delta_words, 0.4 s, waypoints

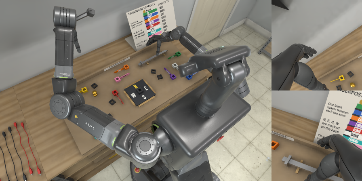R 125 876 898, -36 90 -23, -55 -1 83, 96, tips 15 -12 123, 21 106 124, 4 106 125, -13 107 122, -28 104 102. L -285 567 618, 0 100 0, 57 0 -82, 96, tips 15 12 123, 21 -106 124, 4 -106 125, -13 -107 122, -28 -104 102. Base. Camera 1004, 1 85 53, 100 -1 0

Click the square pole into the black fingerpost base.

R right 1 down 3 near 3 tipnear 1 ccw 1 tipright 1t500500500i500500500m500500500r500500500l500500500 L right 0 B500500500
